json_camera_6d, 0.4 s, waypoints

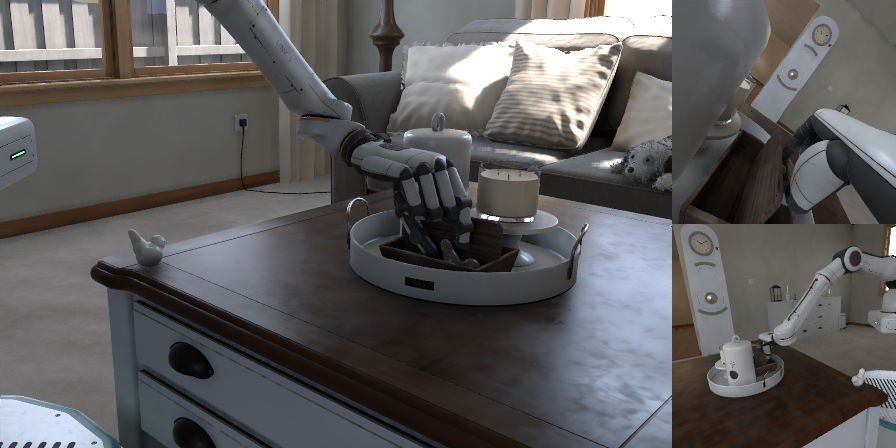R 168 28 1113, 33 94 -6, 66 -28 -70, 23, tips 21 35 176, 21 98 178, 9 62 98, -14 57 88, -31 56 80. Camera 407, 1 -96 -28
{"arm": {"position": [0.168, 0.028, 1.113], "rotation": [0.677, -0.197, 0.709, 0.656, -0.276, -0.702], "gripper": 0.023, "thumb": [0.021, 0.035, 0.176], "index": [0.021, 0.098, 0.178], "middle": [0.009, 0.062, 0.098], "ring": [-0.014, 0.057, 0.088], "little": [-0.031, 0.056, 0.080]}}

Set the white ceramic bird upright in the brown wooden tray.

{"arm": {"position": [0.166, 0.016, 1.112], "rotation": [0.677, -0.197, 0.710, 0.656, -0.276, -0.702], "gripper": 0.024, "thumb": [0.021, 0.034, 0.176], "index": [0.021, 0.099, 0.178], "middle": [0.009, 0.061, 0.104], "ring": [-0.014, 0.057, 0.093], "little": [-0.030, 0.056, 0.084]}}
